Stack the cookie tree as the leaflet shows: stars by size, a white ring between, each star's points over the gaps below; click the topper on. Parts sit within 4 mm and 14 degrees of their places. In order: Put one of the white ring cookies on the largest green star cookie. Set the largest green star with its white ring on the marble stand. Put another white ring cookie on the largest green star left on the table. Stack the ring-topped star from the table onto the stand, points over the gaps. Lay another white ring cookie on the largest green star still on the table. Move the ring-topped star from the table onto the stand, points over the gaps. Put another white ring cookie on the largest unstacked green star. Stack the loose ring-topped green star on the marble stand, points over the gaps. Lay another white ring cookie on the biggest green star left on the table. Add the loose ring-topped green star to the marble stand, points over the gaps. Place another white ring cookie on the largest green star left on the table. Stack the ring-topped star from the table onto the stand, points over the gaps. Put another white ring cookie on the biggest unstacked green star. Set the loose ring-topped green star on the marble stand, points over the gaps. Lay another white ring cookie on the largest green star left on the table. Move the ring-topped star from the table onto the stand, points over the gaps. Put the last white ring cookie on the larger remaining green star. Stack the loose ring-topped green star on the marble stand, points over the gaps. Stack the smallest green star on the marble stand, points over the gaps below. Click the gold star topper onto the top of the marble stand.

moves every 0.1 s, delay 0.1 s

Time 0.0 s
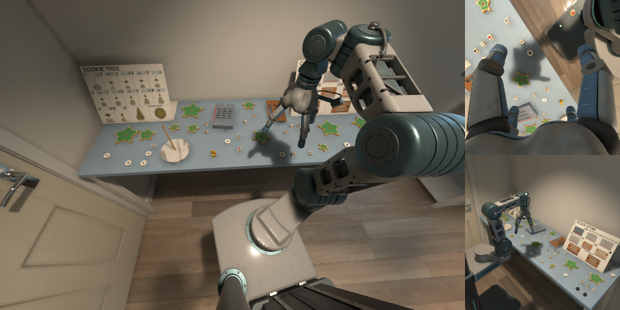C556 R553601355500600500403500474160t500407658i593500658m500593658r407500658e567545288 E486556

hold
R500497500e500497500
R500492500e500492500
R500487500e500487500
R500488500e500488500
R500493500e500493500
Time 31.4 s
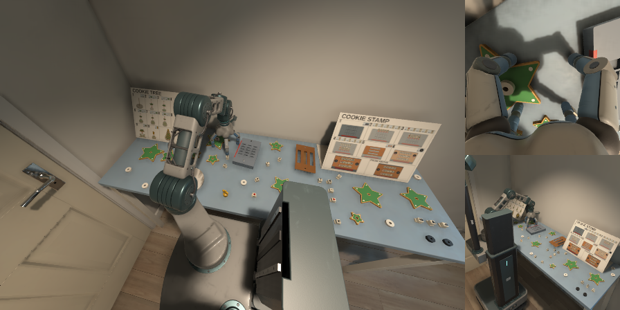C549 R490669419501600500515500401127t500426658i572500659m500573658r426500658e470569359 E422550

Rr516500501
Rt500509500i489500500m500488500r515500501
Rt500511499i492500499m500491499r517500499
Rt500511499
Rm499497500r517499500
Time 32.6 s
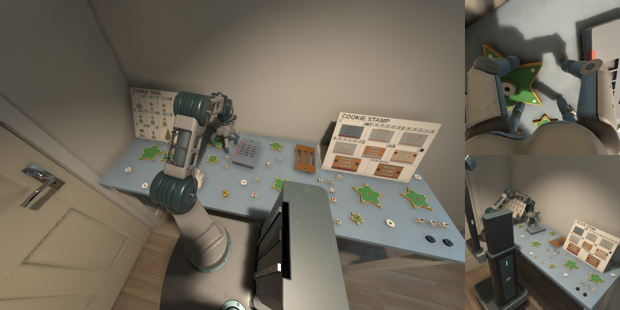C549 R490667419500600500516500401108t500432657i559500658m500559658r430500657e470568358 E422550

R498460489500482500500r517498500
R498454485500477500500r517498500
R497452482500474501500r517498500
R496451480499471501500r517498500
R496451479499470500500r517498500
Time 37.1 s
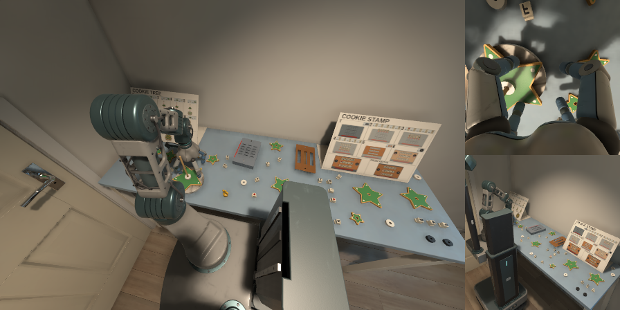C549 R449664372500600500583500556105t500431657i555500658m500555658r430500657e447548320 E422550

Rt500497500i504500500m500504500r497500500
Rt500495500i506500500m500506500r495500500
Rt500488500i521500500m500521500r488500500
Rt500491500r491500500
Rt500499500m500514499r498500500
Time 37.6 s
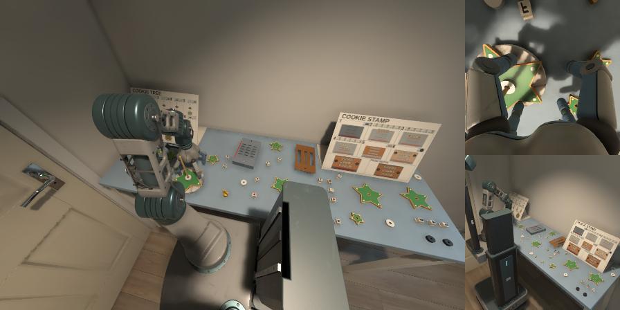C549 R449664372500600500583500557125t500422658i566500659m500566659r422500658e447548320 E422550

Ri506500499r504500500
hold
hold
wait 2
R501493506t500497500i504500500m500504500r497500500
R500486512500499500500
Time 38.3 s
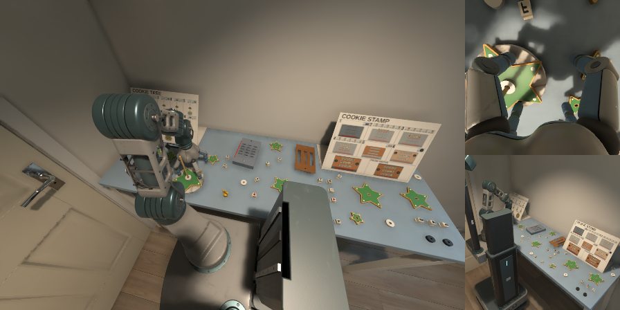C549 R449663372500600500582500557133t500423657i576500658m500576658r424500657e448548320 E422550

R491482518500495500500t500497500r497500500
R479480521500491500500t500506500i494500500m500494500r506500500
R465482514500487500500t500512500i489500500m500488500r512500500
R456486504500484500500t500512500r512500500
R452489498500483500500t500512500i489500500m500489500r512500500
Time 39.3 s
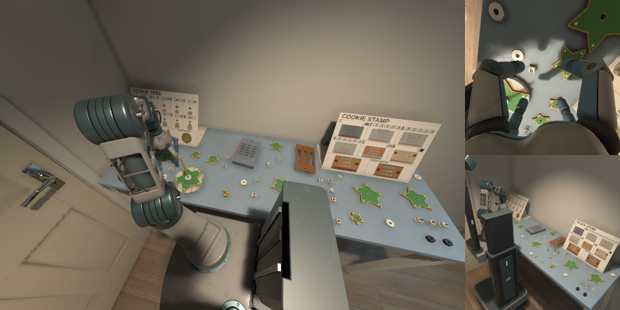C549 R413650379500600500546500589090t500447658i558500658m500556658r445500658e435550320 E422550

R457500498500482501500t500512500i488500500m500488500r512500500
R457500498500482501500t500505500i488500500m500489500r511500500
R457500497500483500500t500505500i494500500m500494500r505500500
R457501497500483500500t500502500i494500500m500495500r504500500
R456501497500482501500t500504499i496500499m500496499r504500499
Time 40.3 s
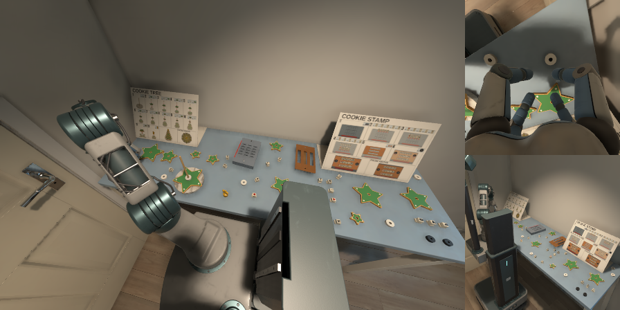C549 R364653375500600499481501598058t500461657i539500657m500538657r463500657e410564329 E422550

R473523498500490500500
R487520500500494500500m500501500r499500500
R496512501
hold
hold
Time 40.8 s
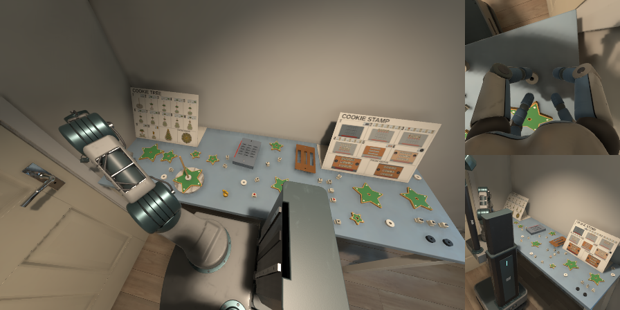C549 R354662375501600500468501595059t500461657i539500658m500539658r461500657e404571331 E422550

hold
R501508501
R501515500
R501515500
R500511500t500504500i496500500m500496500r504500500
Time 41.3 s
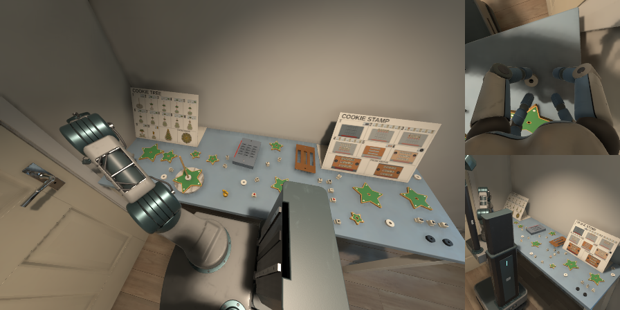C549 R354666375501600500468500595060t500461657i539500658m500539658r461500657e403572332 E422550

R501508500t500503500i494500499m500495499r505500499
R500507500t500503500i496500500m500496500r503500500
Rt500503499i495500499m500495499r504500499
Rt500506499i491500498m500492498r508500498
Rt500506498i491500497m500492497
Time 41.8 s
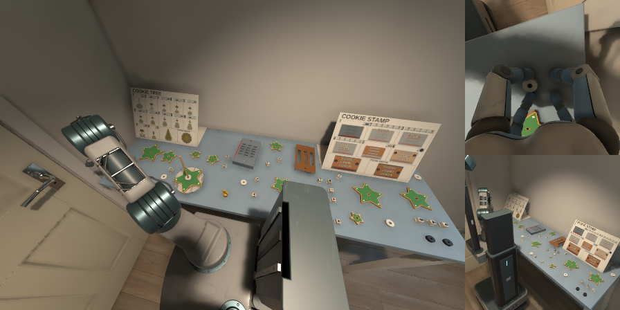C549 R353669375500600500468500595050t500465657i535500657m500534657r465500657e403573332 E422550

Ri492500498m500493498r507500498
Rt500504499i495500499r506500499
hold
hold
Ri498500500m500498500
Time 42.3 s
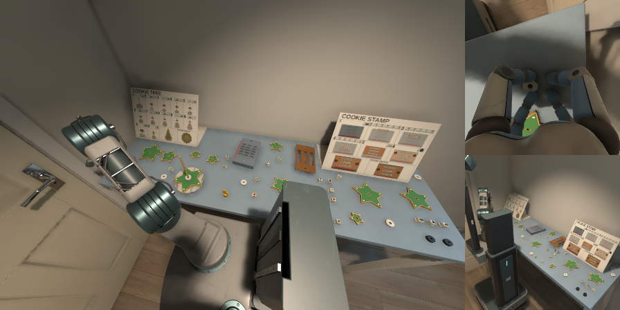C549 R354669375500600500468500595038t500469656i525500655m500526655r471500656e403573332 E422550

Rt500504500r505500499
hold
hold
R500500501
R500497501m500500501r504500499
R500490501i501500501m500501501r503500499
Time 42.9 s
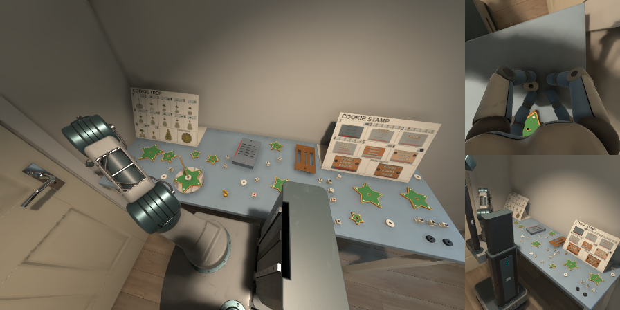C549 R354669375501600500468501595035t500471657i524500655m500524655r471500656e403573332 E422550

R501482501500498501500t500502500
R506475508500492501500
R512472517500487500500i501500500m500501500r503500499
R518480526500485499500t500501499
R522491532500484500500
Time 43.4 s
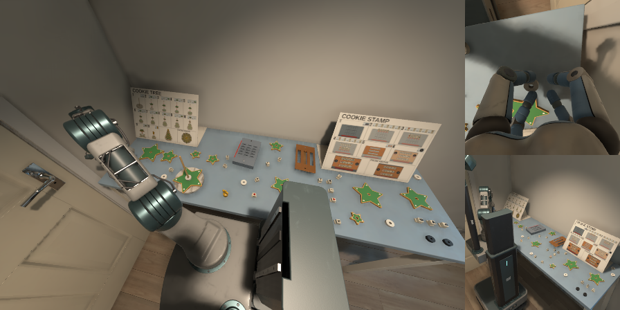C549 R358657381500600500453500588036t500471657i525500656m500525655r471500657e408569334 E422550

R524498535500483500500
R525500535500483500500
R524505534500484500500t500502499
R522509532500486500500
R515514522500490500500t500502500
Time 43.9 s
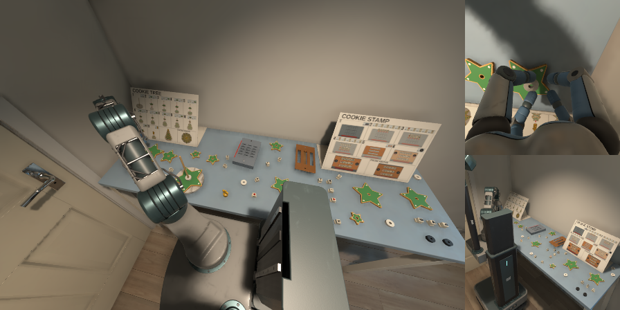C549 R371659400500600500429500570036t500471656i525500656m500526655r471500657e415573347 E422550

R507516509500495500500
R501511502
R500504500501500500500
hold
R500499500
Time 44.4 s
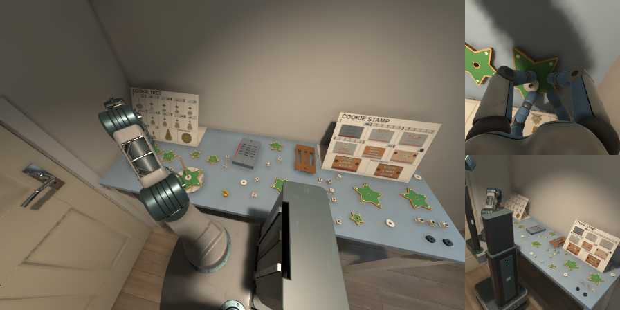C549 R373663403500600500425500566036t500471657i525500656m500526655r471500657e415575349 E422550

R500500500
R500504500
R500508499
R500508499
R500506499
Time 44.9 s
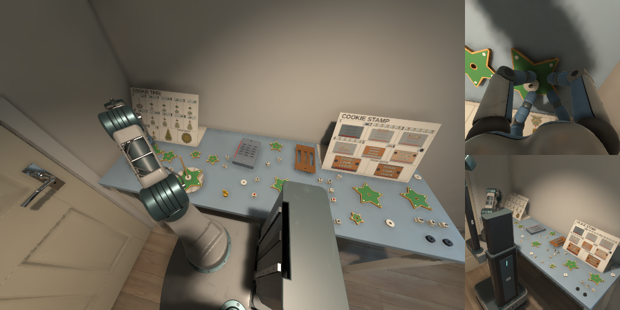C549 R373666402500600500425500567036t500471657i525500656m500526655r471500657e415575349 E422550

R500504500
R500502500
Rt500500499i502500501m500502501r501500500
Rt500496500i507500501m500507501r496500500
Rt500494501i510500502m500510502r493500501
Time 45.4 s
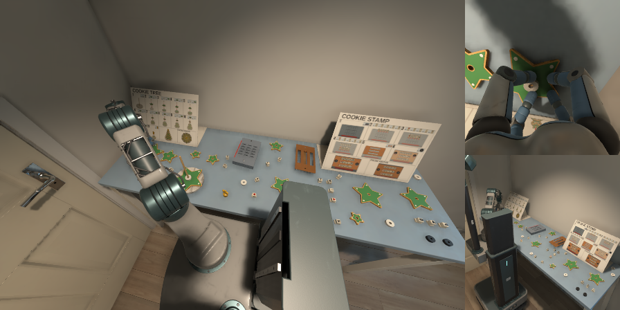C549 R373667402500600500425500567037t500470657i526500656m500526656r471500657e415576349 E422550

Rt500494501r493500501
Ri506500501
Rr498500500
Rt500498500
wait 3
R500497500t500493500i507500500m500507500r494500500
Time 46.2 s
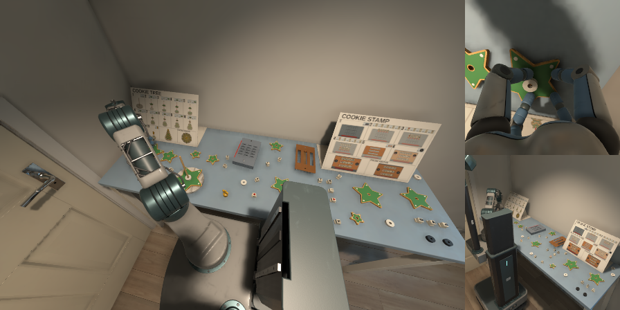C549 R373667402500600500425500567054t500463657i536500658m500536657r464500657e415576349 E422550

R500494500t500479499i519500500m500519500r482500500
R500493500t500471500i529500500m500530500r471500500
R499493500t500470500i532500500m500533500r467500500
R498491500500499500500
R498490499
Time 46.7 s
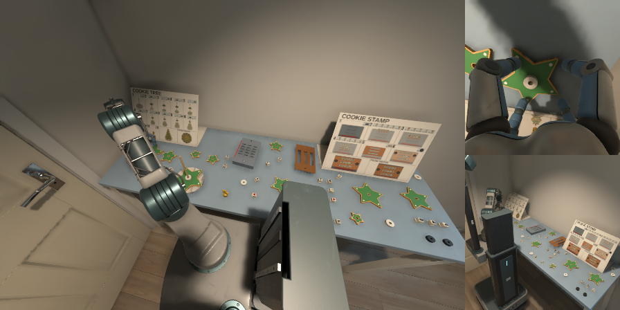C549 R373663402500600500425500566122t500429658i569500658m500569658r431500658e415574348 E422550

R497489499500499500500
R495488499500498500500
R494487499
R494488499500498499500
R492494498500498500500
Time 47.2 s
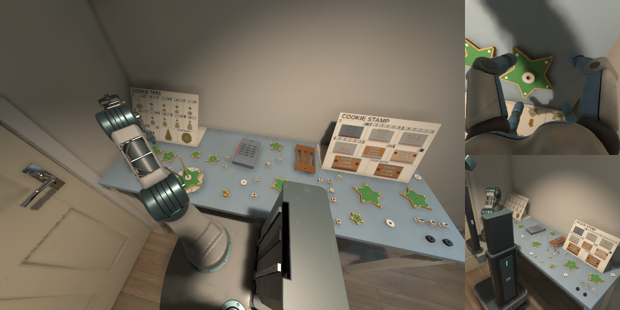C549 R370656402500600500423500564129t500426658i574500658m500574658r426500658e414574347 E422550

R489501497499498500500
R488504497500498500500
R488505498500498500500
R490505498500498500500
R493506499
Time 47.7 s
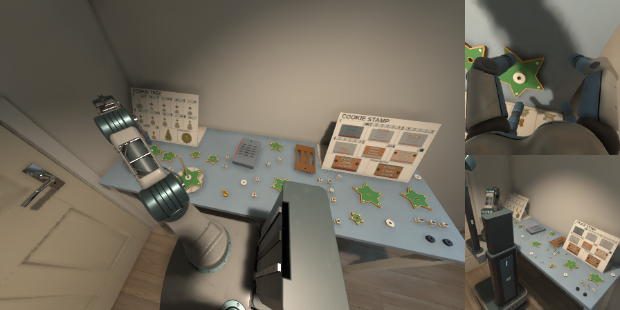C549 R364658400500600500421500561129t500426658i574500658m500574658r426500658e411578348 E422550

R496507499
R498507500
R500507500500499500500
R500507500
R500505500
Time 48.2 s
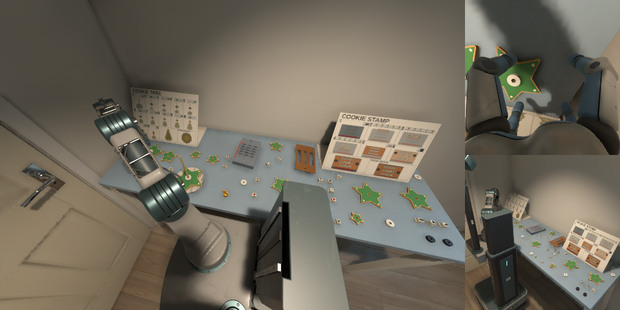C549 R363662400500600500420500560129t500426658i574500658m500574658r426500658e410580348 E422550

hold
hold
hold
R500508500
R500515500
R500515500
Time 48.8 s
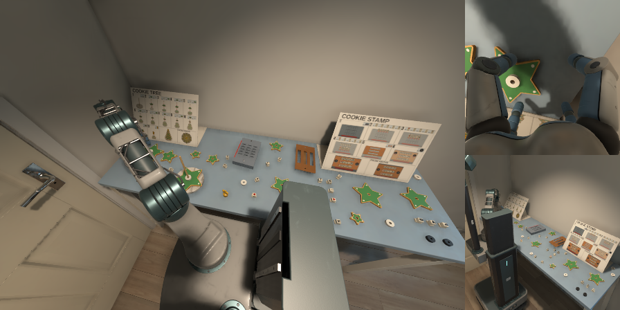C549 R363665400500600500420500560129t500426658i574500658m500574658r426500658e409581349 E422550

R500511500t500504500i497500500m500496500r504500500
R500507500500500501500t500503500i496500500m500495500r505500500
R500505500t500503500i497500500m500496500r503500500
R500502500500500501500t500503500i496500500m500496500r505500500
Rt500507500i490500500m500491500r510500500
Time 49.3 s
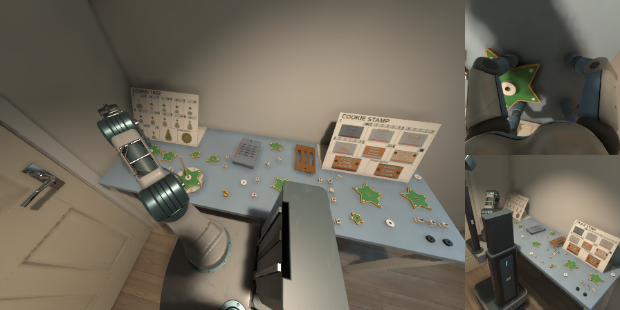C549 R363669400499600500420500560122t500429658i571500658m500570658r430500657e409582350 E422550

R500502500t500510500i486500500m500486500r515500500
Rt500510500i487500500m500487500r515500500
Rt500510500i489500500m500490500r513500500
Rt500513499i490500499m500492499r517500499
R500502500t500513499
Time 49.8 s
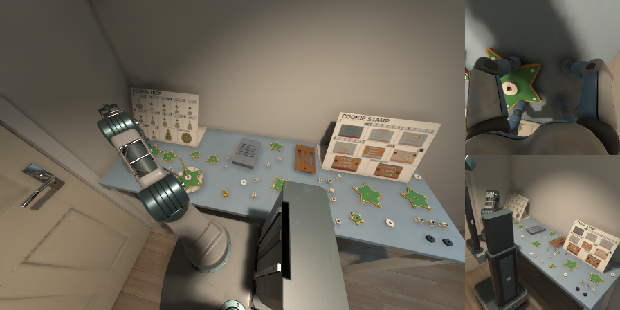C549 R363669401499600500420499560104t500434657i559500658m500557658r435500657e409582350 E422550

Ri495499499r517499499
Rt500511500i500499500m500496500r517499499
Ri502499500r517499499
hold
R500500500i502499500r517499499
R500496499500500499500i496500500m499500500r517499499
R501487499500502499500m500499500r517499499
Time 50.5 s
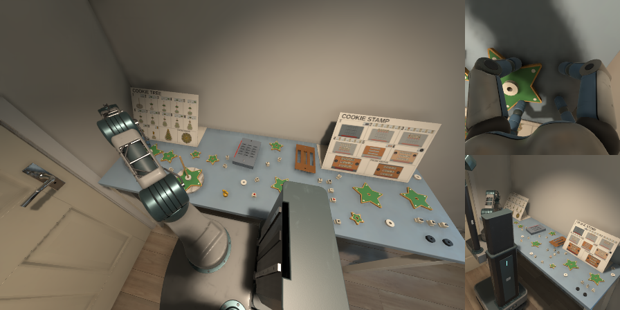C549 R363669401499600500420500560095t500436657i554500657m500550657r435500657e409582349 E422550

R501476499500505500500r517499499
R506465498500512500500r517499499
R509456497500519500500
R513450495500524500500
R516448494500527500500
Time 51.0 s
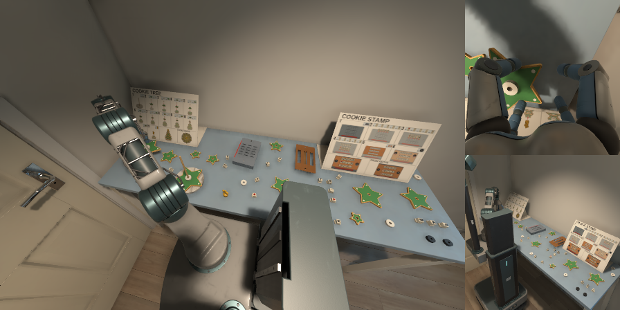C549 R366652399500600500435499576094t500436657i549500657m500549657r435500657e414572345 E422550

R518449493499528500500
R519450492499529499500
R523452492500531499500
R527455490500532500500
R535462487499532500500
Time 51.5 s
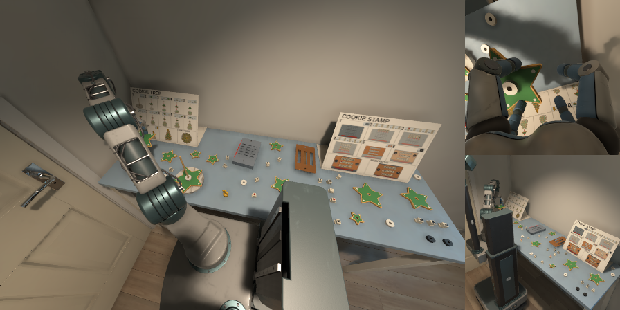C549 R377625395500600501486499599094t500436657i549500657m500549657r435500657e422560336 E422550

R542471485499532500500
R547481483499533499500
R549488481499533499500
R550494481499533500500
R551497481499533500500
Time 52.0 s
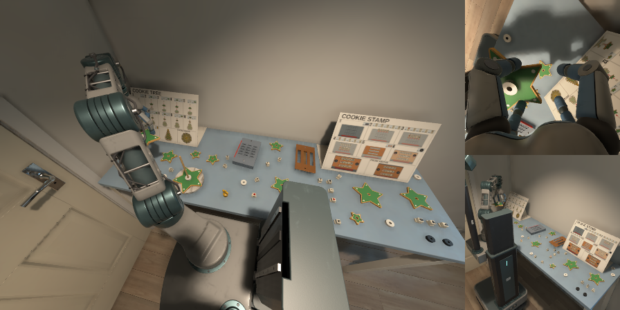C549 R401613387500600500546500589094t500436657i549500657m500549657r435500657e436550320 E422550

R552498481499532499500
R551499481499531499500
R551499480499531499500
R552499481499530499500
R552500481500529499500
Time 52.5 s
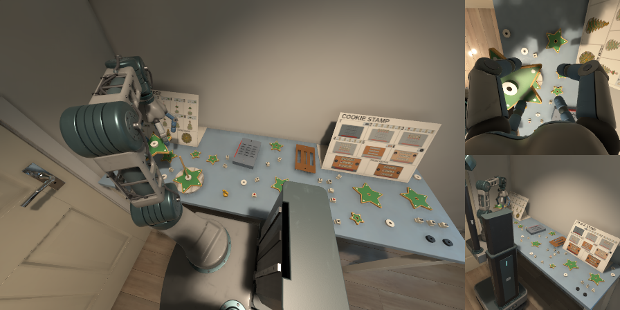C549 R429612376499600500589501546094t500436657i549500657m500549657r435500657e444546304 E422550

R551501481500528499500
R549501482499525499500
R545502485499522499500
R532507490499515499500
R517512494499508500500
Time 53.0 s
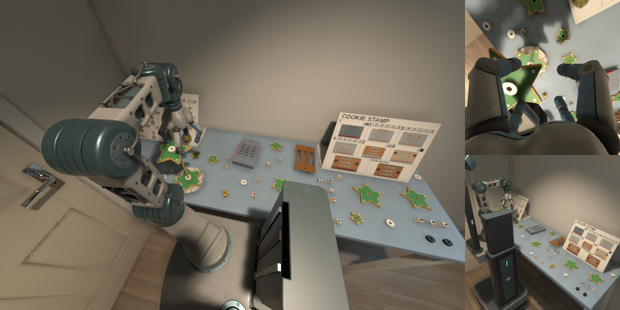C549 R455613367500600501600500501094t500436657i549500657m500549657r435500657e445546295 E422550

R507510498500503500500
hold
hold
hold
R499502501
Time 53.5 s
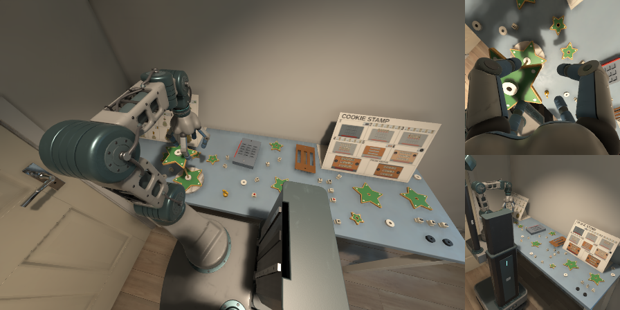C549 R458616366500600500600500496094t500436657i549500657m500549657r435500657e445546295 E422550

R499505500
R499506500t499510500r517501499
R500505500t499510500r517501499
R501505501t499510500r517501499
R500504500t499510500r517502499
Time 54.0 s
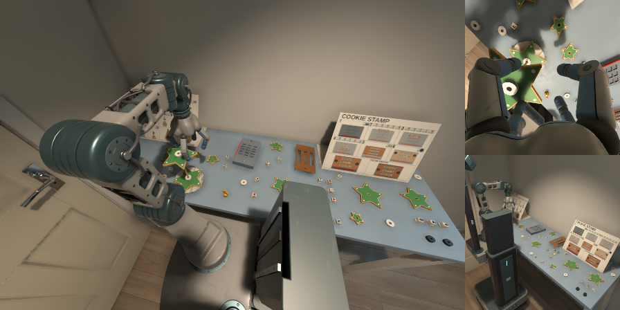C549 R457618366500600500600500497094t500436657i549500657m500549657r435500657e445546295 E422550

R500504500t499510500r517502499
R500504500t499510500r517502499
R500505500t499510500r517502499
R500506500t499510500r517502499
R500511500t499510500r517502499
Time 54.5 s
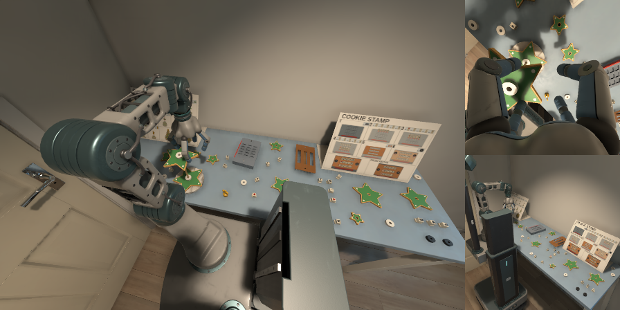C549 R457621366500600500600500497095t500436657i549500657m500549657r435500657e445546295 E422550

R500519500t499510500r517502499
R500529500t499510500r517502499
R500537499t499510500r517502499
R500544499t499510500r517502499
R500547500t499510500r517502499
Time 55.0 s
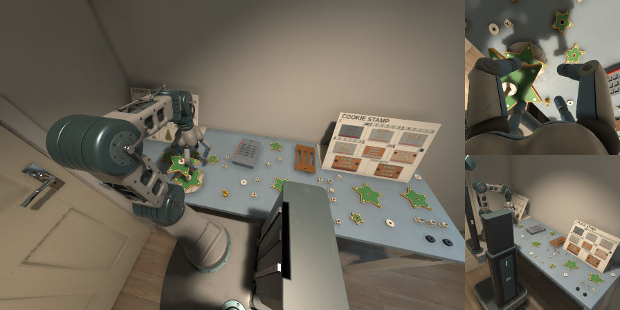C549 R457636366500600500600500497095t500436657i549500657m500549657r435500657e446546300 E422550

R500545500t499510500r517502499
R500541500t499510500r517502499
R500531500t499510500r517502499
R500521500t499508500r513502500
R500510500t500503500r504501500
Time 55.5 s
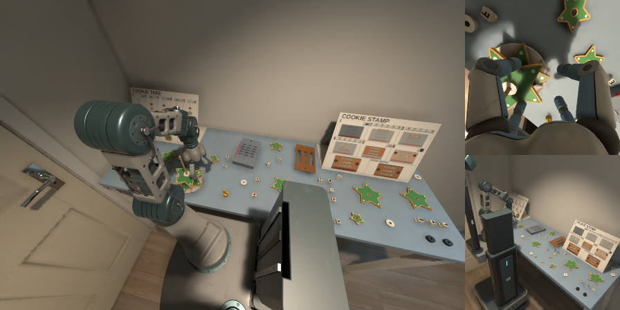C549 R457658366500600500600500497095t500436657i549500657m500549657r435500657e448546312 E422550

Rt500499500i501500500m500501500r499500500
Rt500497500i504500500m500504500r497500500
Rt500495500i506500500m500506500r496500500
Rt500488500i521500500m500521500r489500500
Rr490500500
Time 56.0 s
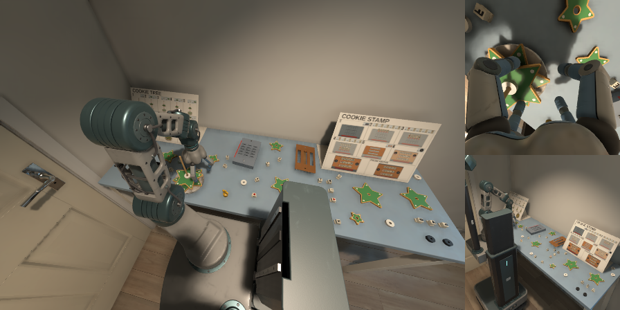C549 R457659366500600500600500497101t500432657i552500657m500552657r432500657e448547312 E422550

Rt500497500m500516500r497500500
Rt500504500i507500500m500507500r503500500
hold
hold
hold
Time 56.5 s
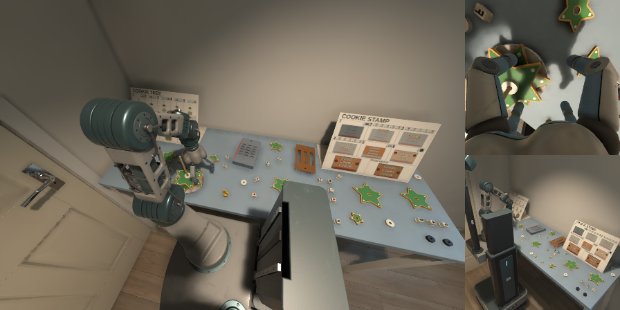C549 R457659366499600500600501497124t500428657i571500657m500571657r427500657e448547312 E422550

R505494503t500497500i504500500m500504500r497500500
R512487508500499499500r497500500
R523484513500494499500
R533484515499489500500t500507500i493500500m500494500r506500500
R542485514499484500500t500513500i488500500m500488500r512500500
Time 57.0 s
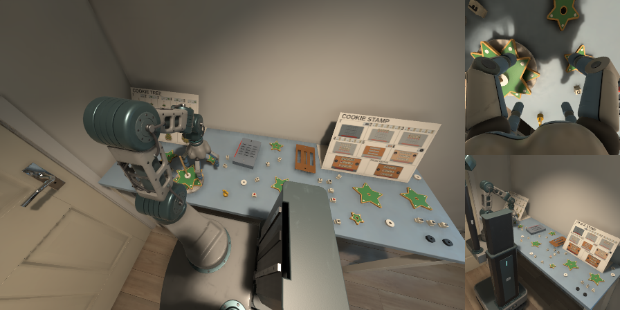C549 R467653371500600500600500505129t500426657i574500657m500574658r426500658e451546314 E422550

R547486511500481500500i488500500r512500500
R549487508500479500500t500512500i488500500m500488500r512500500
R550487506500477500500t500512500i488500500m500488500r512500500
R550488505500476500500t500512500i488500500m500488500r512500500
R550488504500476500500t500512500i488500500m500488500r512500500
